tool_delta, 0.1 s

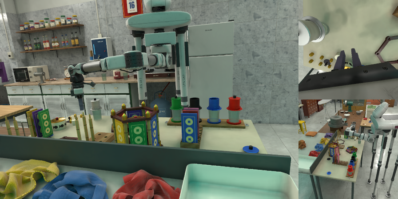R -421 296 1140, 0 100 0, 30 0 -96, 20. Base. Camera 416, -2 24 97, 100 8 0

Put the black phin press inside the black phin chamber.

R467456509500500498500 B500500500
